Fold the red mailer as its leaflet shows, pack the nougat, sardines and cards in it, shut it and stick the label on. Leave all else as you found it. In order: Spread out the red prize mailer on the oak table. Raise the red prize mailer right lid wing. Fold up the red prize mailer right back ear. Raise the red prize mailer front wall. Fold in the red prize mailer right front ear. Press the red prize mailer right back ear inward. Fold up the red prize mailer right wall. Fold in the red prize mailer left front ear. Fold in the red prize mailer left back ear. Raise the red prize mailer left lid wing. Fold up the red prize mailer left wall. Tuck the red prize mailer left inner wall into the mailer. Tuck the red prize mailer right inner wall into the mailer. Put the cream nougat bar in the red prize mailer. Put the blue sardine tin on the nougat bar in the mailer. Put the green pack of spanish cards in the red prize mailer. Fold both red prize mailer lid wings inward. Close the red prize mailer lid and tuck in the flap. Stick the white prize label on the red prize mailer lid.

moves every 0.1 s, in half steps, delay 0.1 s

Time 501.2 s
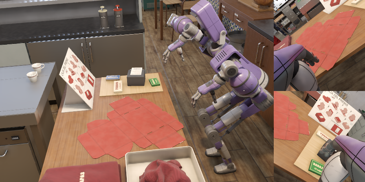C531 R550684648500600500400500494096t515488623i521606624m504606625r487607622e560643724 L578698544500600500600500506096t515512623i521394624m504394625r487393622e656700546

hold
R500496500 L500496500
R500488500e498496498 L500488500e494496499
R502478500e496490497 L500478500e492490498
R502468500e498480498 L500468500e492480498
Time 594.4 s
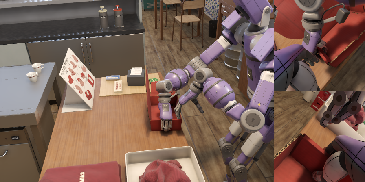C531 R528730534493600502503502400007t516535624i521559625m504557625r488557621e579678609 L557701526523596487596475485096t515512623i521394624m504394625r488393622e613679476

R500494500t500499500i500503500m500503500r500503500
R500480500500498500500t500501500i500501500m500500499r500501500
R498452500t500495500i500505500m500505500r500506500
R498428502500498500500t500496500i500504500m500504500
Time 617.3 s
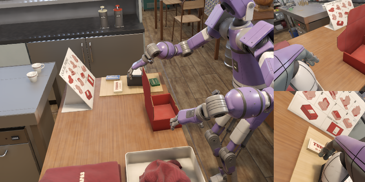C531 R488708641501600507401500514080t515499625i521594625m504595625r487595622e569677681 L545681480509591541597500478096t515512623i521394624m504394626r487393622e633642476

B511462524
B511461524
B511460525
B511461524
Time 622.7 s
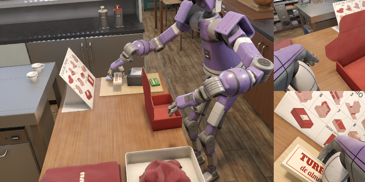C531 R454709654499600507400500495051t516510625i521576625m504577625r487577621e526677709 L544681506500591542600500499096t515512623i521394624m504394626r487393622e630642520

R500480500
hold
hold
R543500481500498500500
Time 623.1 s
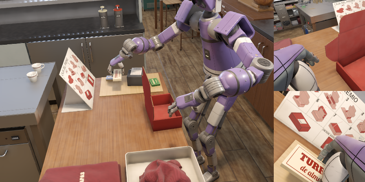C531 R454706654500600507400500495051t516510625i521576625m504577625r487577621e525677709 L544681506501591542600500499096t515512623i521394624m504394626r487393622e630642520

R587500460
R609500451500498500500
R606498452500498500500t499517498
R606500452501496498500
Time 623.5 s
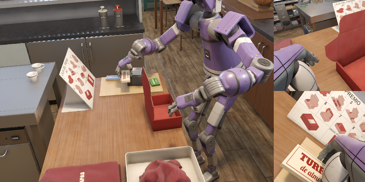C531 R474706645499600507400499493051t516510625i521576625m504577625r487577621e531682708 L544681506500591542600500499096t515512623i521394624m504394626r487393622e630642520

R609502451501496498500e519526476
R609500451e519526471
R603500453501498498500
R584500457501498498500
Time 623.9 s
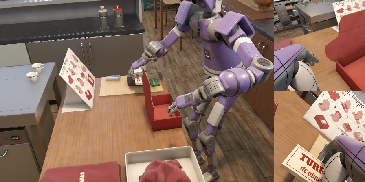C531 R496706635499600507400499491051t515510624i521576625m504577625r487577621e535688702 L544681506500591542600500499096t515512623i521394624m504394626r487393622e630642520

R564500460
R553498459500496500500e543540443
R556500450e609572402
R565502436e633568380
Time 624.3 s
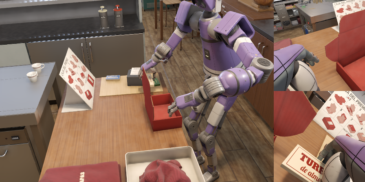C531 R509706625499600506401499489051t515510624i521576625m504577625r487577621e546697688 L543681506501591542600500499096t515512623i521394624m504394626r487393622e630642520

R566502421501498498500e600536387
R558500406e560508400
R547500396500496500500e529494409
R537498389e504480415
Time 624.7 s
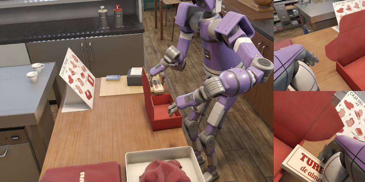C531 R521706607499600507401500487051t515510624i521576625m504577625r487577621e561701666 L544681506500591542600500499096t515512623i521394624m504394626r487393622e630642520

R526500388500496500500e480472423
R516500385e459460424
R508504388e450452429
R504508388498498499500e452444430
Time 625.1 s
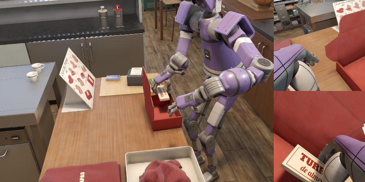C531 R525707583499600508401500486051t515510624i521576625m504577625r487577621e555693650 L544681506501591542600500499096t515512623i521394624m504394626r487393622e630642520

R501520402e459448442
R501542429e470464465
R501566462e475482492
R499584484e471490508
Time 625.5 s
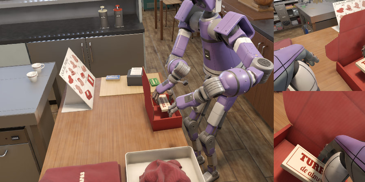C531 R526715567499600508401500485051t515510624i521576625m504577625r487577621e548685641 L544681506501591542600500499096t515512623i521394624m504394626r487393622e630642520

R496584498e471494514
R498566504e476494513
R498540504t498517498i501491499r501498500e485494508
R499526502e489496504
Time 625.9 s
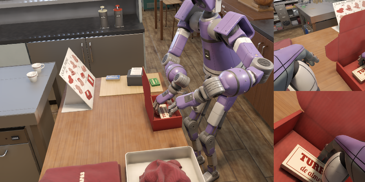C531 R526729567499600507401500485051t515510624i521576625m504577625r487577621e544683643 L544681506500591542600500499096t515512623i521394624m504394626r487393622e630642520

R499520502t499509499i500495499m500497499r500499500e493496501
R500508500500500500500t501501500i499500500m500499500r499499500
Rt501499500i499501500m500501500r499500500
Rt501499500i499502500m500502500r500502500
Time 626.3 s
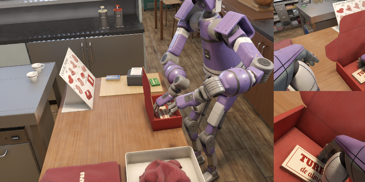C531 R525731567499600507401500485054t514508624i521577625m504577625r487577622e543683643 L544681506500591542600500499096t515512623i521394624m504394626r487393622e630642520

Rt501499500i500502500m500503500r500503500
Rt501499500i500503500m500503500r500503500
Rt501494500i500510500m500510500r500510500
Rt500492500i500512500m500512500r500512500
Rt500495500m500509500
